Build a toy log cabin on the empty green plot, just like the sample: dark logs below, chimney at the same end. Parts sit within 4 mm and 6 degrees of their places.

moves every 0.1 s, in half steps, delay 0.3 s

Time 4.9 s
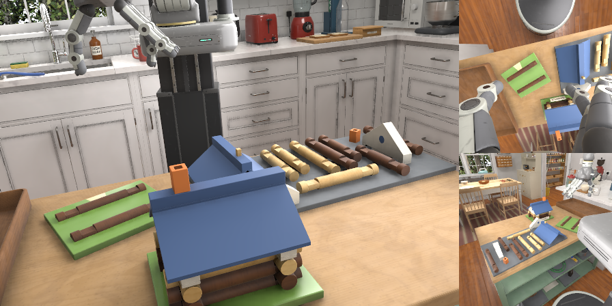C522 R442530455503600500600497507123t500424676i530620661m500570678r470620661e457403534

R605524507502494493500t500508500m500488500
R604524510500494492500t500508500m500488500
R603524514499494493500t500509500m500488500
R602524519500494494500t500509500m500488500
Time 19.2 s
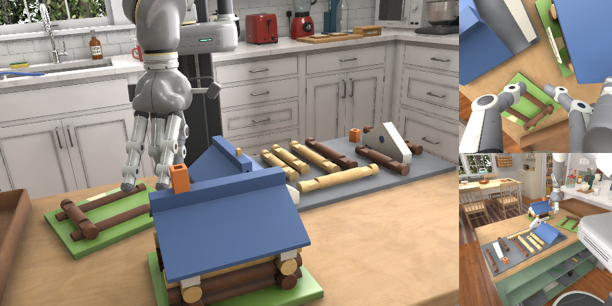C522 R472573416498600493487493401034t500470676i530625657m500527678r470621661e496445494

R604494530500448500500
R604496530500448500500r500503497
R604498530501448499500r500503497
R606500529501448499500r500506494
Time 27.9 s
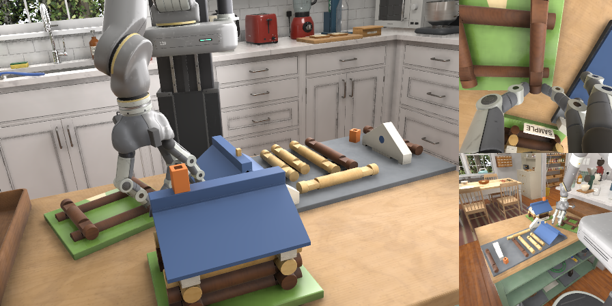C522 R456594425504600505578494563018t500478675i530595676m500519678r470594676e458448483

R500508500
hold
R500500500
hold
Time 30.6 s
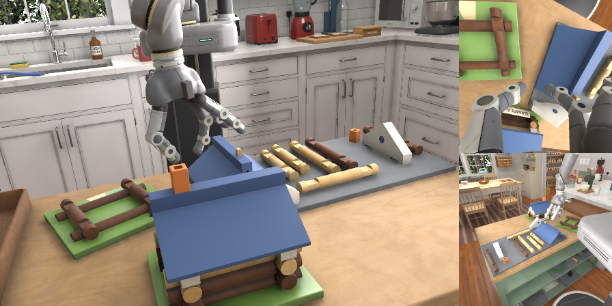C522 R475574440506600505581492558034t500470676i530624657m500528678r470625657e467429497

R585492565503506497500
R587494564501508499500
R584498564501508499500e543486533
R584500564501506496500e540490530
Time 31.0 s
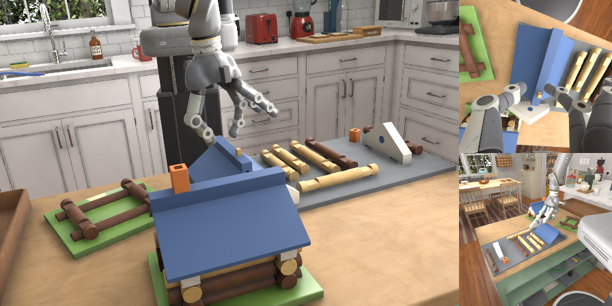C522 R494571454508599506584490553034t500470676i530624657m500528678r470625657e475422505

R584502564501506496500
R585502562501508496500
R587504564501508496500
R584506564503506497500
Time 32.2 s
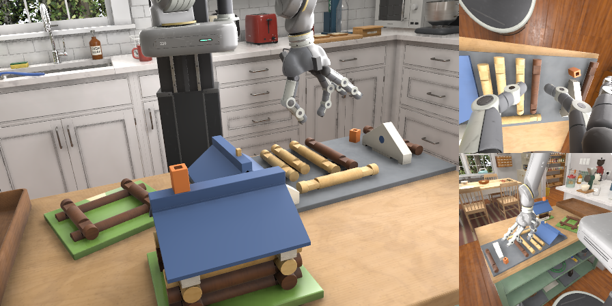C522 R551577496515599507591484537034t500470676i530624657m500528678r470625657e504421524

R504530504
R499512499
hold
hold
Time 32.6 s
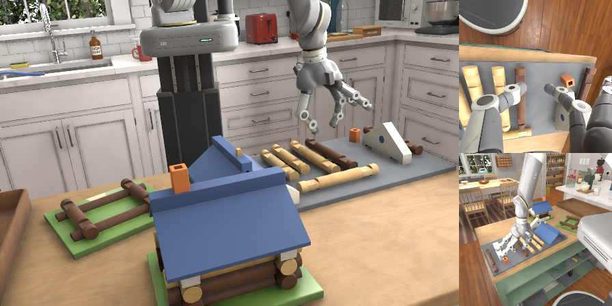C522 R558588502516599506592483535034t500470676i530624657m500528678r470625657e513430522

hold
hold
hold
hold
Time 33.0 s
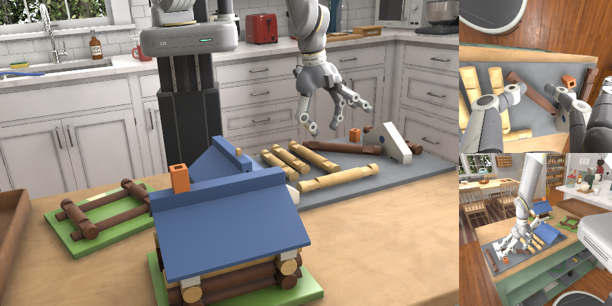C522 R558588502516598506592483535034t500470676i530624657m500528678r470625657e513430521

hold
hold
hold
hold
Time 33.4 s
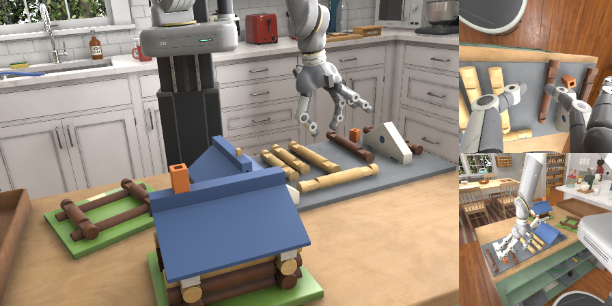C522 R558588502516598506592483535034t500470676i530624657m500528678r470625657e513430521

R507490504
R517482509
R538482522500500503500
R559486535499500504500
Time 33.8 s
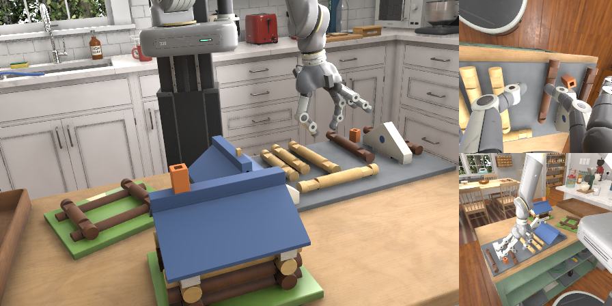C522 R558588502516598506592483535034t500470676i530624657m500528678r470625657e513430521

R574492542497500506500
R583496545
R585500548499500504500e555524566
R583504545499498504500e553530566
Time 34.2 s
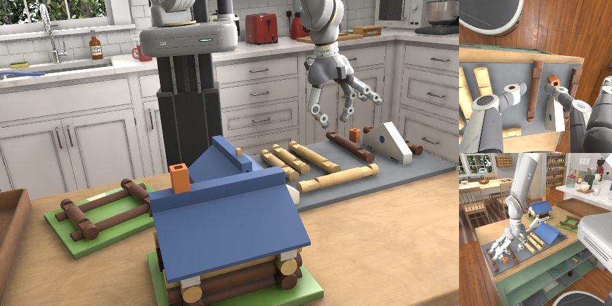C522 R568584507514599506592484535034t500470676i530624657m500528678r470625657e518429529

R578510544497498503500e546534553
R564516535497500503500
R542520523
R520522512
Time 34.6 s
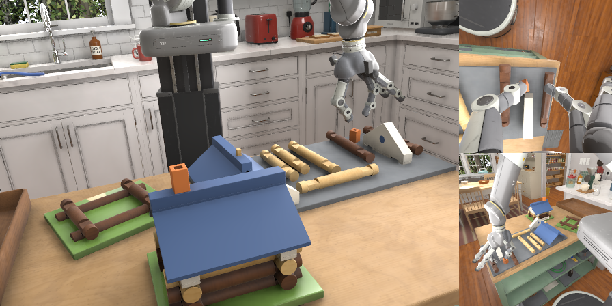C522 R587585518511599505593488536034t500470676i530624657m500528678r470625657e530434543

R507514504
hold
hold
R499500499500500500500
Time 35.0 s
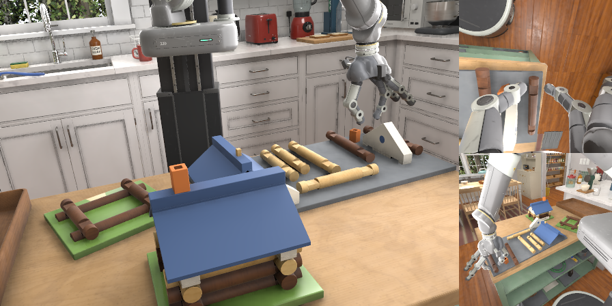C522 R595589522509599504593490536034t500470676i530624657m500528678r470625657e536441549

R499500499
R500502500
R499512501
R500524500
R500530500
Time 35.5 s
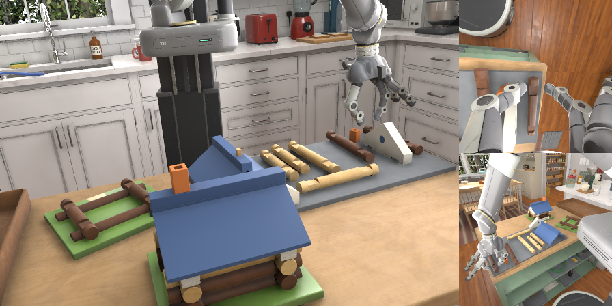C522 R595589522510599504593490536034t500470676i530624657m500528678r470625657e537441549

R499528499
R499522499
R500514500
hold
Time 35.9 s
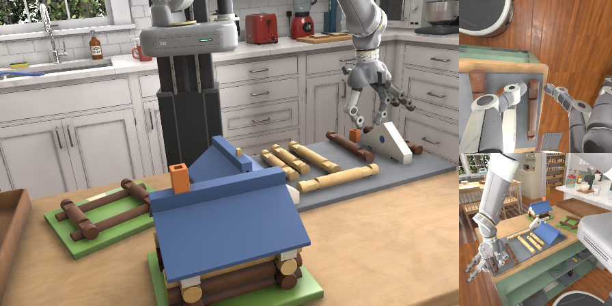C522 R595594522509599504593490536034t500470676i530624657m500528678r470625657e538445548

hold
Rt500503501m500495500
Rt500504501
Rt500504500m500495500
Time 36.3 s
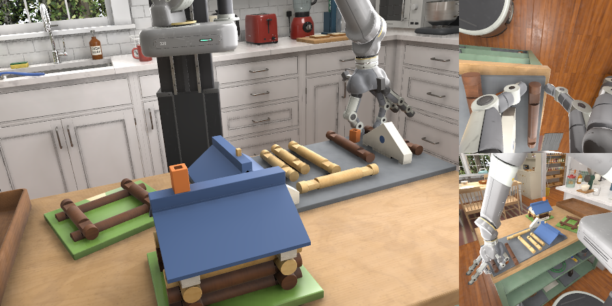C522 R595597522510599504593490536034t500470675i530624657m500528678r470625657e539447547

Rt500506500m500495500
R500502500t500506500m500495500
Rm500495500
Rt500505498m500492497r500499501
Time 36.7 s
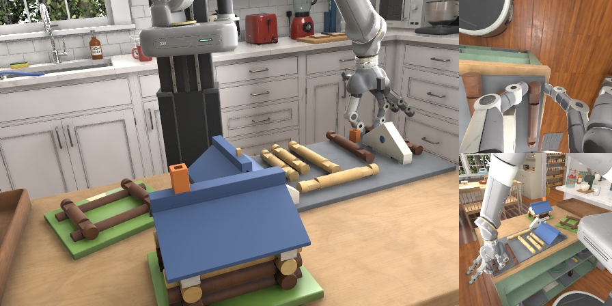C522 R595597522510599504593490536026t500473676i530624657m500523678r470625657e539447547

Rt500514494i500497503m500476489r500494505
Rt500524489i500493506m500463480r500493506
Rt500526487i500491508m500460478r500492506
R500496500t500526488i500490508r500492506
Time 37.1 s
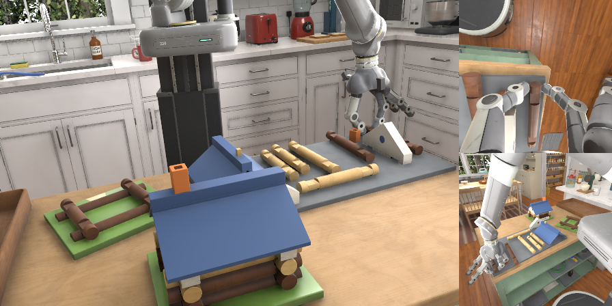C522 R595597522510599504593490536021t500477676i530624657m500521678r470624657e539447547

R500480500i500492506r500492506
R499458499i500494505r500492505
R496430499i500496503r500492505
R492410497500502500500i500497502r500492505e466440525
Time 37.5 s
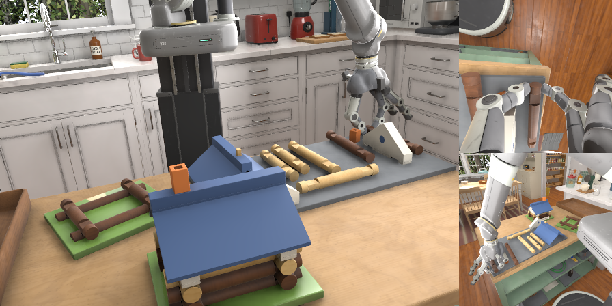C522 R595597522510599504593490536018t500478675i530614666m500520678r470615665e539447547

R480400491500506500500r500492505e457434528
R465404487500508500500r500492505
R441424474499514501500r500492504
R419448462499520501500
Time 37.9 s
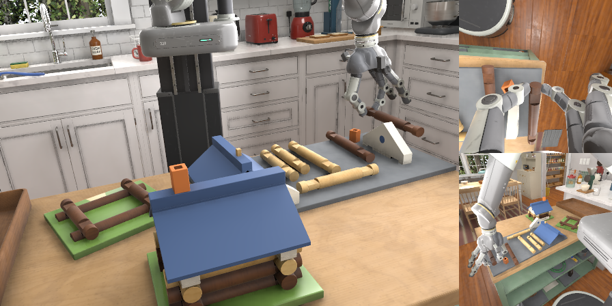C522 R594580522510599504593489535018t500478675i530608670m500520678r470605671e534437550

R406474457501522501500
R402492456500522503500i500499500m500460478r500497501
R399500456499524501500
R400500457499524501500i500498501e463476485
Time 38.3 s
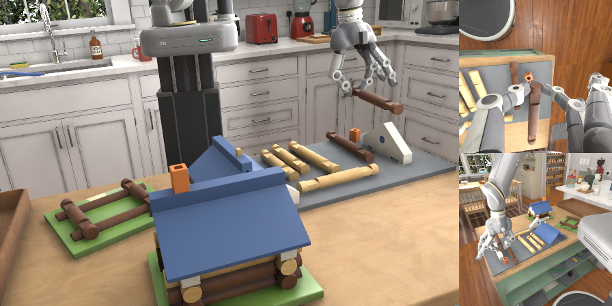C522 R580565515511599502597489523018t500478675i530608670m500520678r470597675e521423552

R399500456499522501500i500495503e465480484
R402500456499522501500e464482480
R400500454499524501500e462484478
R399500456499524501500e462486475
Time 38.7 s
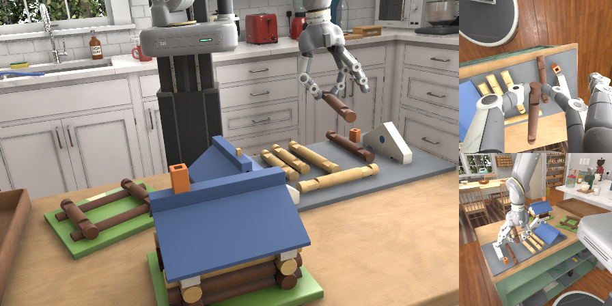C522 R557565505511599500599489506018t500478675i530606671m500520678r470594676e511416547

R400500457499524501500e462486475
R402500456499522501500e464490474
R402500456500522500500e464492474
R399500456499524501500e464494474
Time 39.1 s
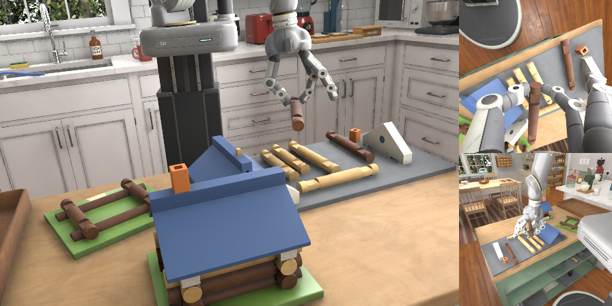C522 R535565495510599497599489487018t500478675i530602674m500520678r470594676e502412541

R399500456499524501500e464496474
R402502456499524501500
R402504456499524501500
R399504456499524501500
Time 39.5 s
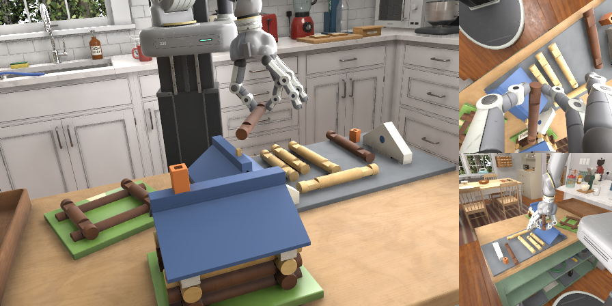C522 R513565485510599495595489470018t500478675i530602674m500520678r470594676e493410535

R399506456499522501500
R402508456499522501500
R402510456500524503500
R402512456500524503500e475516460
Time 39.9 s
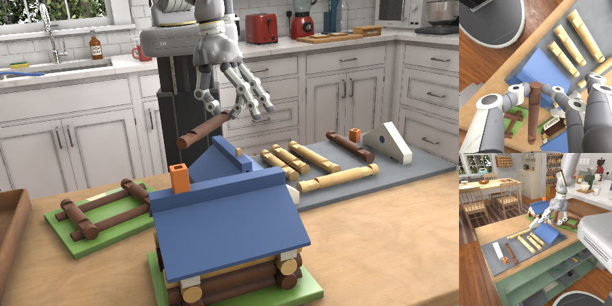C522 R491566475509599493588489453018t500478675i530602674m500520678r470594676e484410528

R402516456499522501500e471520456
R403520454499522501500
R403528457499522501500
R409538460499522501500
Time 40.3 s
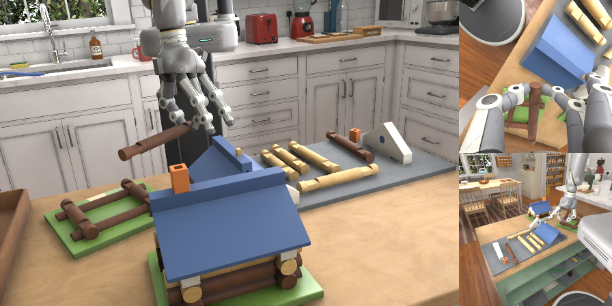C522 R469569465506599492578490438018t500478675i530602674m500520678r470594676e477413519

R423550466497520503500
R441558474497514503500
R466554485499508501500
R489542494e479528470
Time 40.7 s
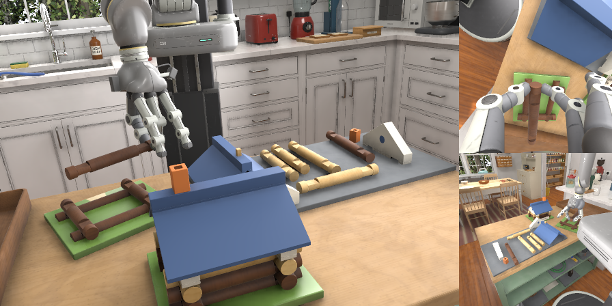C522 R446578455504599490565490425018t500478675i530602674m500520678r470594676e466422503

R500522500e490514487
Re496502499
hold
hold
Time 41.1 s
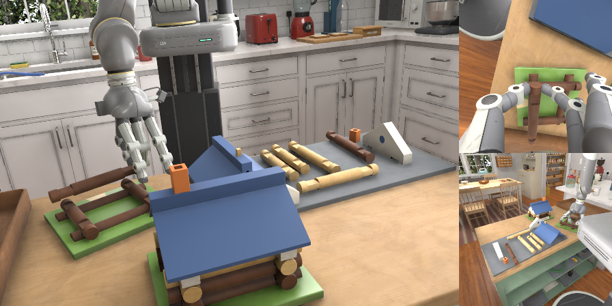C522 R441587453503599490563490423018t500478675i530602674m500520678r470594676e461428496

R500506500
R500512500501500499500
R500514500
R500516500
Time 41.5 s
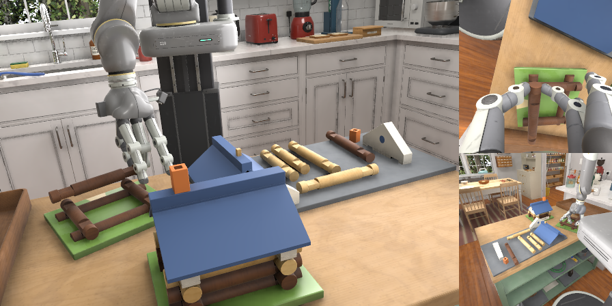C522 R441587453503599489563490423018t500478675i530602674m500520678r470594676e460429496

R500516500
R500514500
R500510500
R500508500
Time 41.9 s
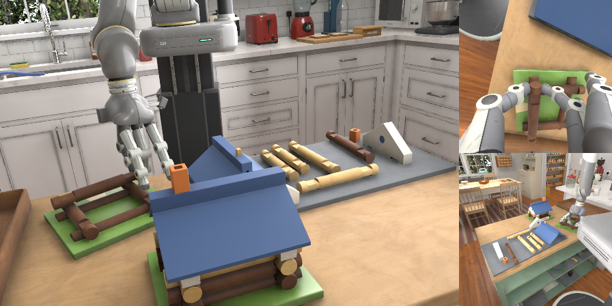C522 R441591453504599490563490423018t500478675i530602674m500520678r470594676e459431494

R500504500500500500500
hold
hold
Rt500513495m500478491
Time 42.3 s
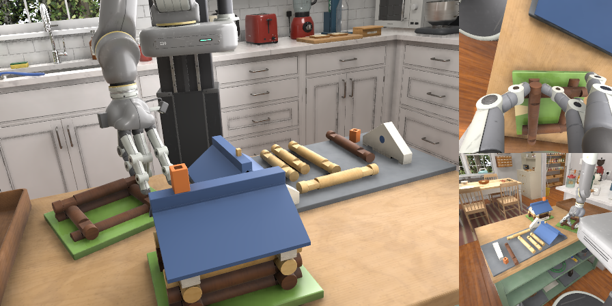C522 R442593453504599490563490423018t500478675i530602674m500520678r470594676e457433493

Rt500499500m500499500
Rt500498500m500501500
Rt500497500m500502500
Rt500497500m500503500
Rt500495500i500506496m500505500r500509496
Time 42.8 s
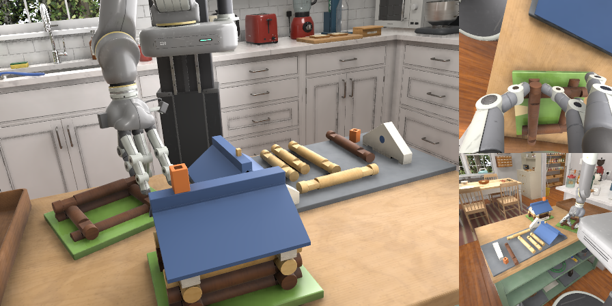C522 R442593453504599490563490423021t500477675i530602674m500521678r470594676e458433492

Ri500513491m500505500r500519490
Ri500514491r500520489
Ri500515489r500516489
Ri500511491r500511491
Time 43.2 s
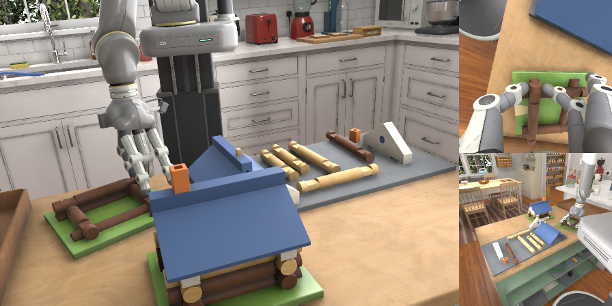C522 R442593453504599490563490423029t500473675i530604672m500525678r470599674e458433493

R500490500r500509492
R500474500t500499501r500507494
R510456504501496499500i500503497
R528440515501492499500i500506495r500502498e545456543
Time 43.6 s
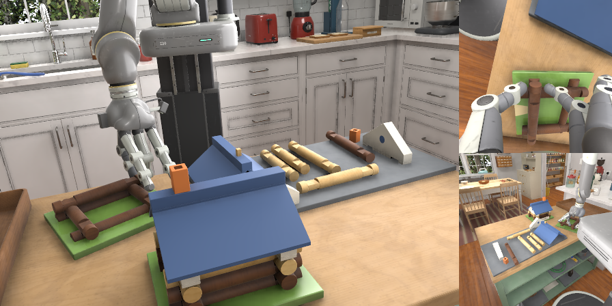C522 R442592453504599490563490423033t500471675i530619662m500528678r470620661e458432493

R550438526501486501500e554452553
R574448537501480501500e553456555
R586464542501478501500
R591476545504476501500r500501500
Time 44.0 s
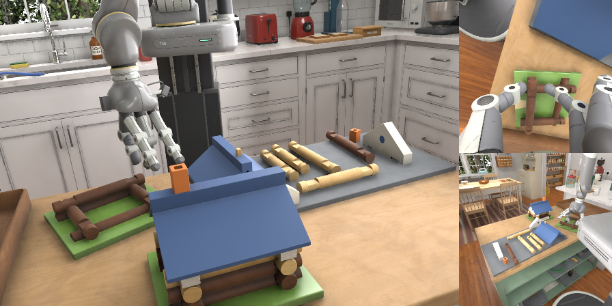C522 R446582455505599491566490425034t500470676i530620662m500528678r470624657e463426499

R593482547504474501500i500501499
R593486547501474501500
R593490547501476501500
R594492548503476500500
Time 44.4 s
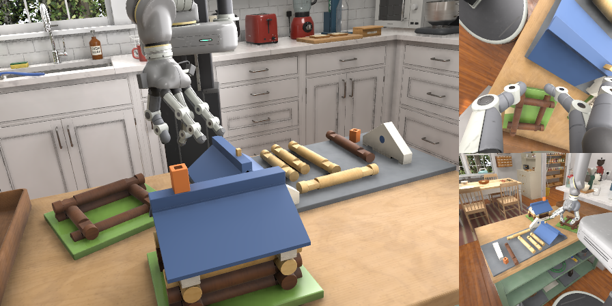C522 R465574465505600493578492438034t500470676i530624658m500528678r470625656e474418510

R595494547503474500500
R594496545503474500500e550496538
R593498547501476501500
R594500548501476501500
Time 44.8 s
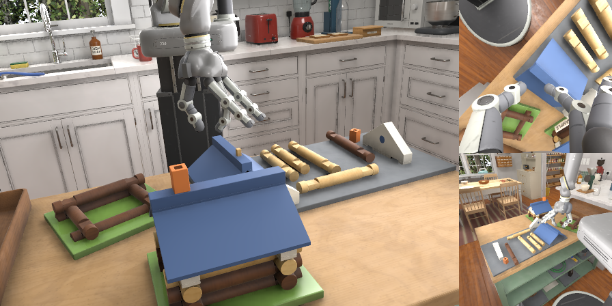C522 R486572476505600495589493454034t500470676i530623658m500528678r470625657e483414520

R593500547503476500500
R594500545503474500500
R594502545500474500500
R595504547500476500500
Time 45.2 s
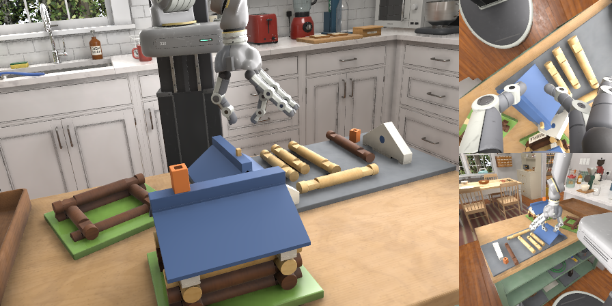C522 R507572486504600497596495472034t500470676i530623658m500528678r470625657e494413529

R594506548501476501500e549514539
R593506547501474501500e549516539
R594510545501474501500e546518533
R593514547501476501500e546524530
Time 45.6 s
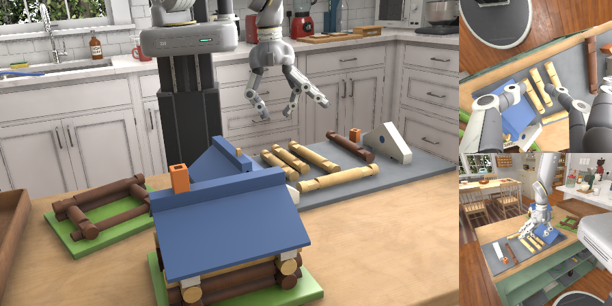C522 R528573497504600499600496491034t500470676i530623658m500528678r470625657e504415537

R593518547500476500500e545528529
R591522545500476500500e546532525
R581534541500478500500e549538516
R569548534500482500500e549546508
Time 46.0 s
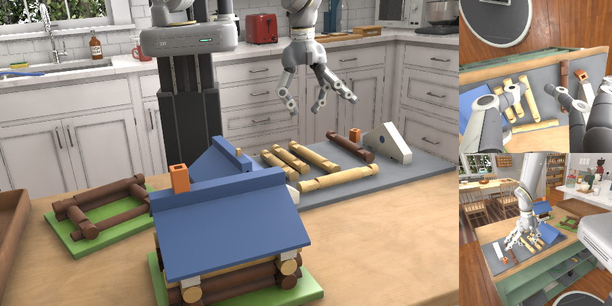C522 R549575507502600500599498511034t500470676i530623658m500528678r470625657e515420545

R548552523501488499500e541544499
R521544510501494499500
R504528501
R499512499
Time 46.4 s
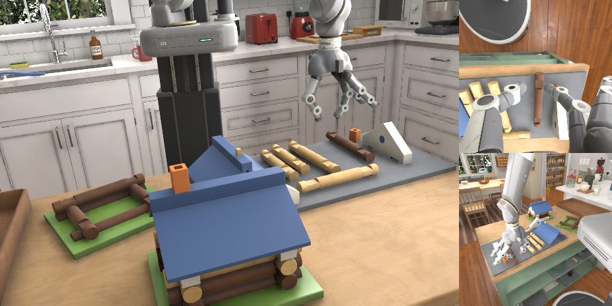C522 R567586516501600501596499527034t500470676i530623658m500528678r470625657e529431550

hold
hold
hold
R499512501
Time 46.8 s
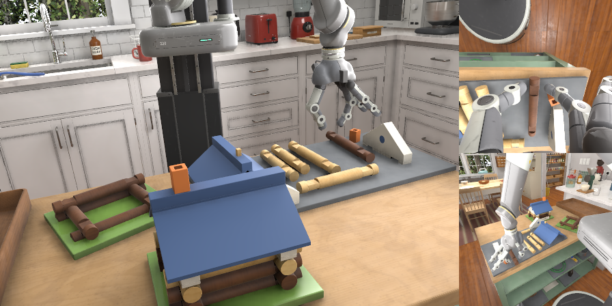C522 R567590517501600501596499528034t500470676i530623658m500528678r470625657e531434548

R499526501
R500532500
R500530500
R497522500
R499514501
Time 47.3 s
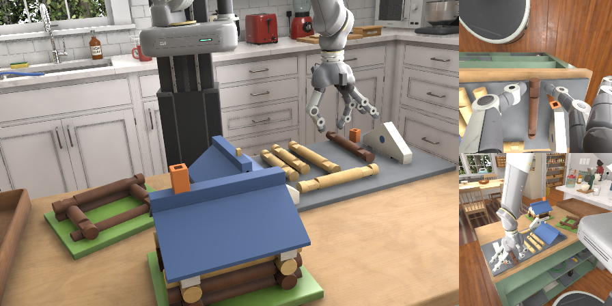C522 R567593517501600501596499528034t500470676i530623658m500528678r470625657e533437546

R500508500
hold
hold
Rt500506500m500495500
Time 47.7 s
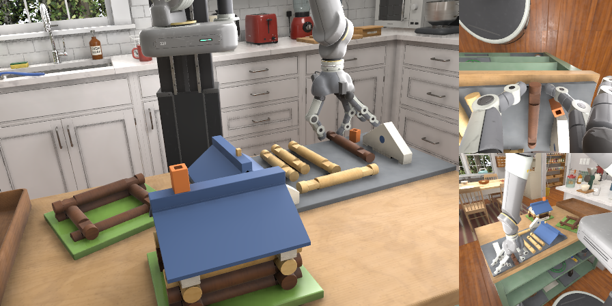C522 R567597517501600501596499527034t500470676i530623658m500528678r470625657e534439545

hold
Rm500495500
Rt500506500m500495500
Rt500506500m500495500
Rt500501500m500499500
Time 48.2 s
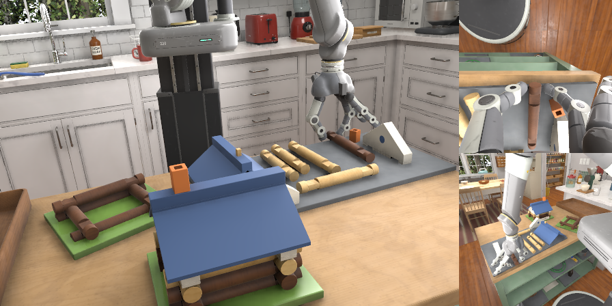C522 R567598517501600501596499527028t500473676i530623658m500525678r470625657e534440545

Rt500510496i500499500m500484494r500498502
Rt500519491i500496503m500469485r500495505
Rt500527487i500493506m500459478r500491508
Ri500493505r500491507
